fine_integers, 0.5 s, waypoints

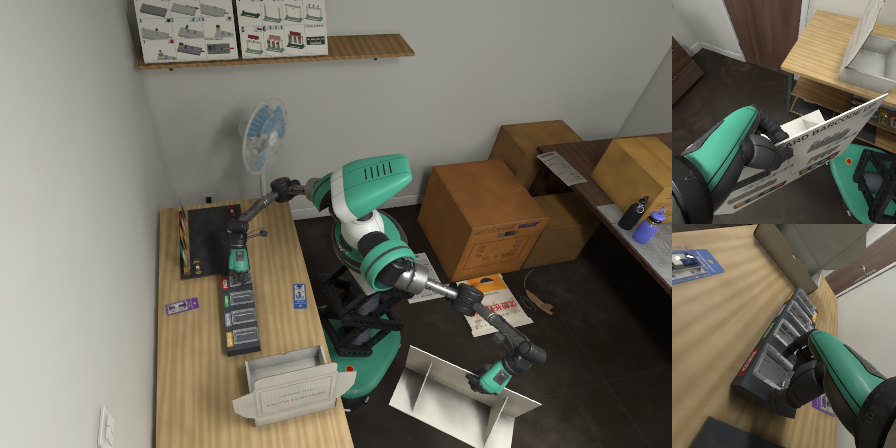R 486 -164 70, 16 -4 -99, 21 98 0, 35, tips 14 12 124, 16 81 126, 6 43 70, -10 41 63, -22 39 57. L -16 625 228, 4 -56 -83, -83 -47 28, 0, tips 15 -39 124, 20 -52 126, 5 -52 125, -13 -49 121, -27 -48 109. Base. Camera 752 961 1553, -37 -60 -71, -88 46 7
48612,-16387,7014,3098,29569,-320,3501,1430,1232,12449,1601,8124,12578,644,4342,7037,-953,4112,6282,-2161,3925,5690,-1580,62456,22767,23033,-12226,4160,0,1481,-3931,12419,2031,-5185,12575,469,-5187,12514,-1306,-4911,12102,-2686,-4839,10927,0,0,0

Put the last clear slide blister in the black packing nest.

49129,-16520,6711,3300,29534,-288,3166,1493,1426,12431,1616,7883,12572,641,4337,7088,-956,4121,6274,-2145,3924,5678,-1561,62417,22823,22916,-12294,4099,0,1750,-6719,11122,1926,-3084,11562,500,-4896,12399,-1196,-4445,11868,-2678,-4825,10921,8,37,7
